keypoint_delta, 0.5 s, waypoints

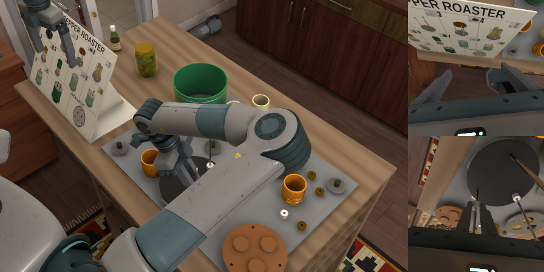R -29 929 641, 38 91 -13, 31 0 95, 20. L -452 759 998, 0 100 0, 84 0 -54, 128. Base. Camera 1056, -1 75 66, 100 1 0

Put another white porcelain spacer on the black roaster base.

R500562500501500503499500494 L500500500 B500500500
